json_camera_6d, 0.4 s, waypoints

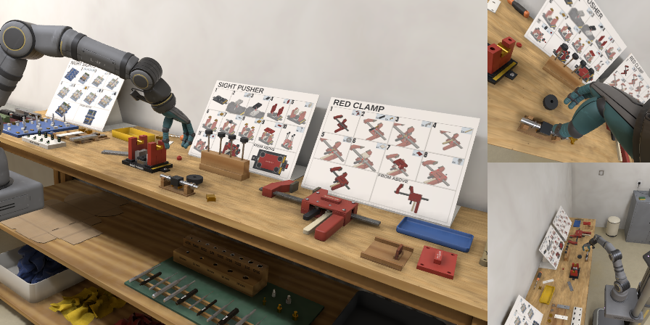R -187 -50 1151, -11 96 26, 77 -8 63, 41, tips 13 13 105, 20 67 105, 6 66 105. Base. Camera 422, 7 -96 -28
{"arm": {"position": [-0.187, -0.050, 1.151], "rotation": [-0.628, -0.271, 0.730, 0.771, -0.083, 0.632], "gripper": 0.041, "thumb": [0.013, 0.013, 0.105], "index": [0.020, 0.067, 0.105], "middle": [0.006, 0.066, 0.105]}, "base": [0.000, 0.000, 0.000]}

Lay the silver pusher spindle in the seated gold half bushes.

{"arm": {"position": [-0.181, -0.002, 1.147], "rotation": [-0.807, -0.218, 0.549, 0.586, -0.185, 0.789], "gripper": 0.041, "thumb": [0.013, 0.012, 0.105], "index": [0.020, 0.067, 0.105], "middle": [0.006, 0.067, 0.105]}, "base": [0.000, 0.000, 0.000]}
